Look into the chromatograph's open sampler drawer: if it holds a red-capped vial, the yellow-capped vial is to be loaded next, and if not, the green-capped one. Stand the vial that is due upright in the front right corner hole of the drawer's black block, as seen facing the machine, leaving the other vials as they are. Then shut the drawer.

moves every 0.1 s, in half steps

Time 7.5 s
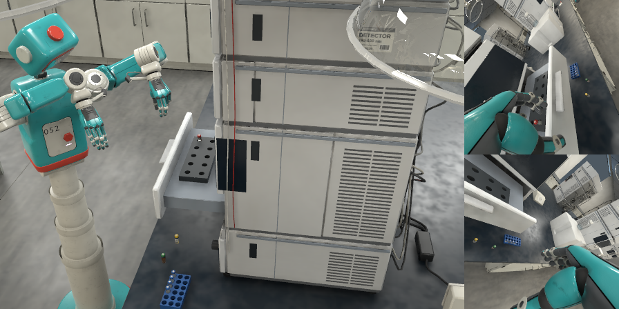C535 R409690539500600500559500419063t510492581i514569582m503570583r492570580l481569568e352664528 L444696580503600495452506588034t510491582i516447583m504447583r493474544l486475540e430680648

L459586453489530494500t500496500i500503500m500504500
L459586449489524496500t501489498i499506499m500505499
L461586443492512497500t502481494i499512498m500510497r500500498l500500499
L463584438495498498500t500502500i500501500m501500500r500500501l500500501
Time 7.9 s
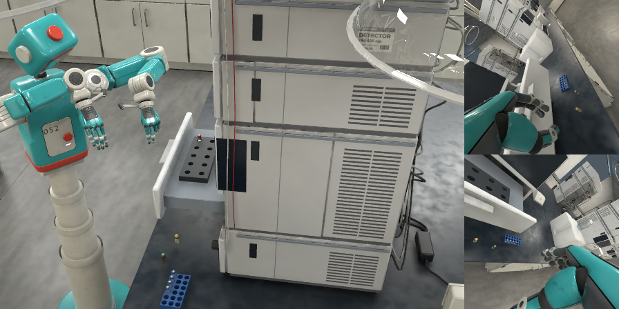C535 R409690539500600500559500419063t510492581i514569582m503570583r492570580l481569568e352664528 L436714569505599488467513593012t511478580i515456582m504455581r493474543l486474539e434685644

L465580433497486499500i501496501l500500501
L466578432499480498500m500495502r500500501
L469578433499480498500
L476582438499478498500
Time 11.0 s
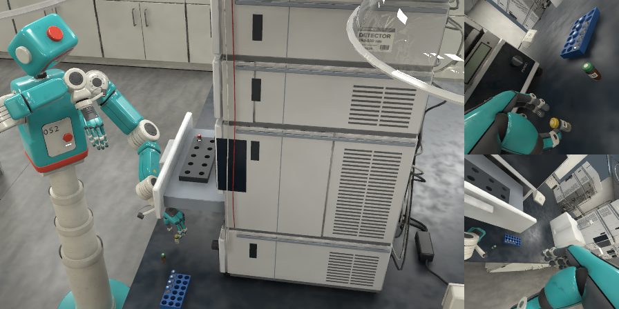C535 R409690539500600500559500419063t510492581i514569582m503570583r492570580l481569568e352664528 L455777537512599493416514552025t510486582i516452583m504452583r493474544l486474540e425728600

hold
L497502503500500500500
L498498501
Lt500495500i500507500m500505500
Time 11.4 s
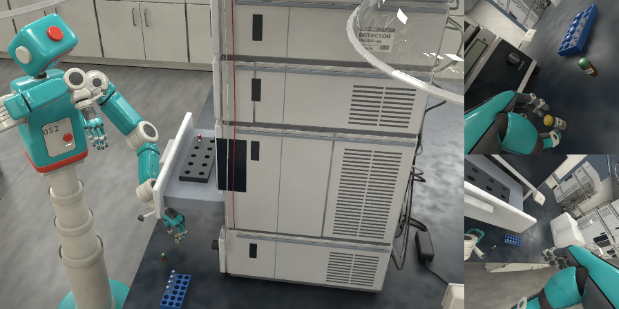C535 R409690539500600500559500419063t510492581i514569582m503570583r492570580l481569568e352664528 L455779537512599493416514552025t510486582i516452583m504452583r493474544l486474540e424728599

hold
Li500507499m500505500
Lt500496500i500507499m500505500
Li500506500m500505500
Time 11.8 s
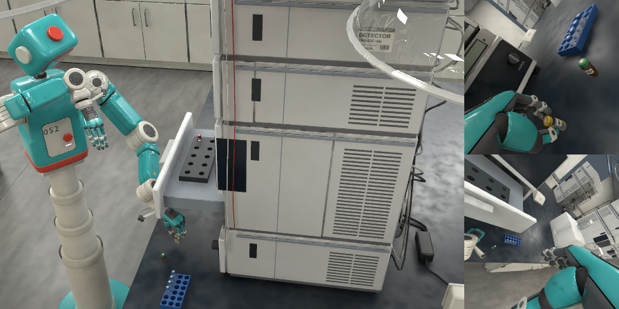C535 R409690539500600500559500419063t510492581i514569582m503570583r492570580l481569568e352664528 L455779537512599493416514552012t510481582i516460583m504458583r493474544l486474540e424728599

Lt500497500m500505500
Lt500496500i500505500m500505500
Lt500501500i499502500m500506500
Lt500496499i499503499m500502499
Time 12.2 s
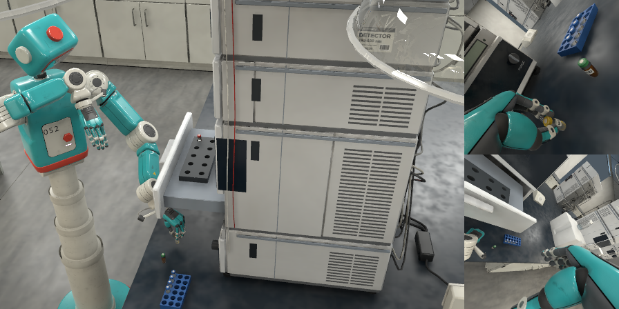C535 R409690539500600500559500419063t510492581i514569582m503570583r492570580l481569568e352664528 L455779537512599493416514552007t510480582i516464584m504463584r493474544l486474540e424728599

Lt501493498i499504498m500502498r500500499l501500498
L496494502t501490498m500502498r500500498
L496484502
L496474502t500493498m500504498r500500498l500500499
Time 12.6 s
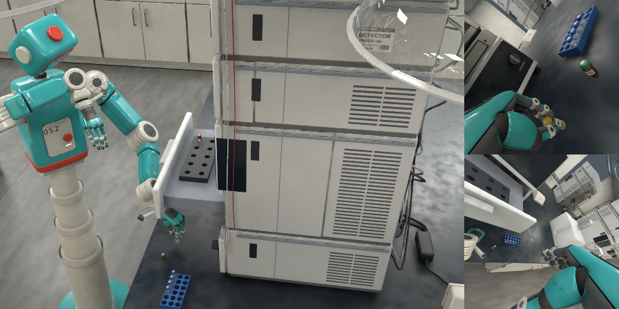C535 R409690539500600500559500419063t510492581i514569582m503570583r492570580l481569568e352664528 L455778537512599492416514552006t510479582i516465583m504462583r493474542l486474538e425728600

L496466502
L496470502
hold
hold
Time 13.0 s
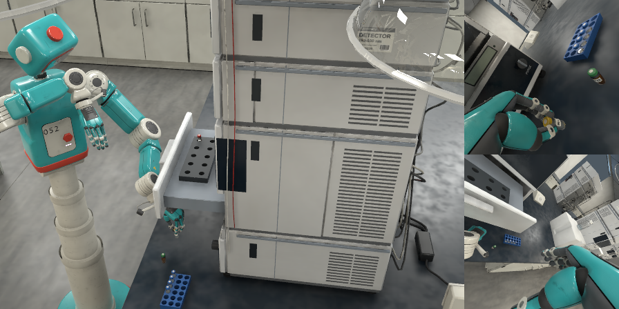C535 R409690539500600500559500419063t510492581i514569582m503570583r492570580l481569568e352664528 L455773537512599492416514552006t510479582i516465583m504462583r493474541l486474537e426727601

hold
L484486503500504500500
L468470506500510500500
L448454511500518500500e517490527
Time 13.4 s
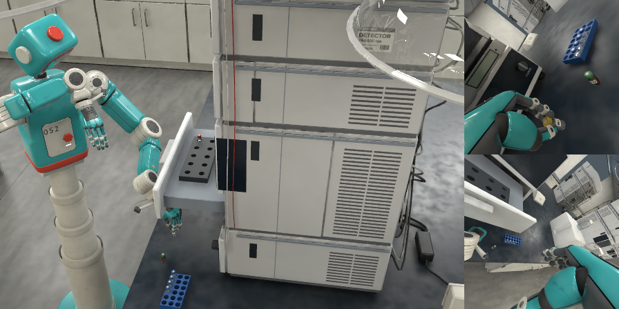C535 R409690539500600500559500419063t510492581i514569582m503570583r492570580l481569568e352664528 L452770537512599492418514555006t510479582i516465583m504462583r493474541l486474537e427727603

L432442514500524500500e519486531
L424430517500528500500e520482528
L425420519500530500500t502493498r500499499l500499499
L438410522500532500500
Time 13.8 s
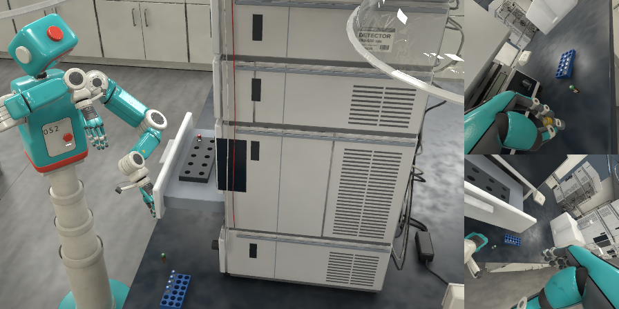C535 R409690539500600500559500419063t510492581i514569582m503570583r492570580l481569568e352664528 L440758540510599490428514567006t510479582i516465583m504462583r493474541l486474537e431723610

L453402526500534500500
L469396528500536500500
L480394529502536499500
L487392530502536499500
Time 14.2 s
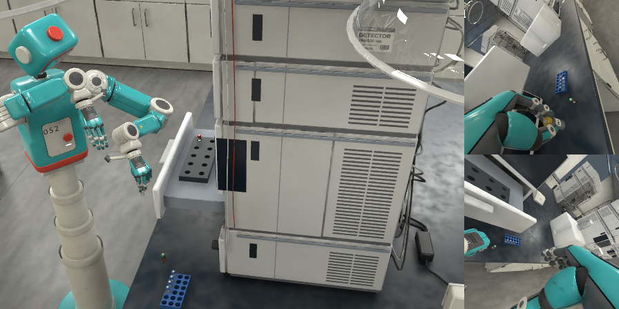C535 R409690539500600500559500419063t510492581i514569582m503570583r492570580l481569568e352664528 L431735546507599488449514585006t511479582i516465583m504462583r493473540l486473536e437714615

L492392530500534500500
L503394531500526500500
L517396532500518500500
L533400529
